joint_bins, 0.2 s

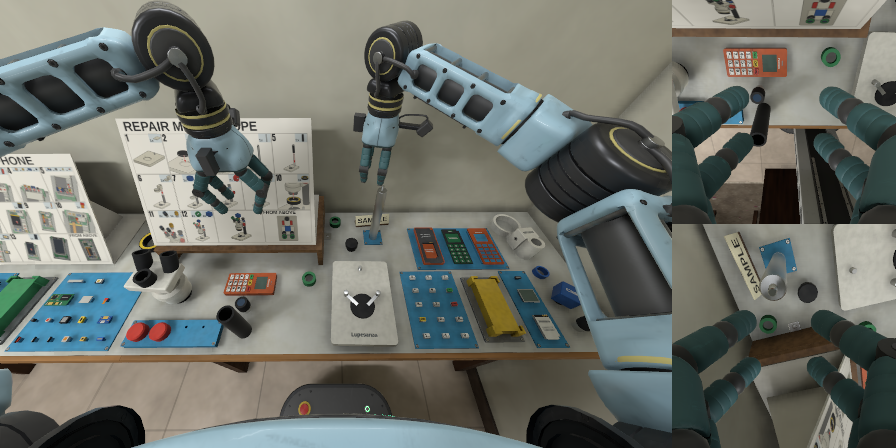R joints 99 19 -82 68 -87 103 65, 548 -87 1055, 0 0 -100, -97 25 0, 35, tips 19 -25 131, 19 25 131, -19 25 131, -19 -25 131. L joints 114 48 -91 108 -69 100 -28, 423 168 1087, 0 0 -100, 0 -100 0, 45, tips 19 31 131, 19 -30 131, -19 -30 131, -19 30 131. Torso joints 674. Base. Head 0 50. Camera 132 0 1369, 64 0 -77, 0 -100 0

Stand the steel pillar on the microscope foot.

128 128 128 128 128 128 128 79 128 128 128 128 128 128 128 128 128 128 128 128 128 128 128 128 128 128 128 102 128 128 128 128 128 128 128 128 128 128 128 128 128 128 128 128 128 128
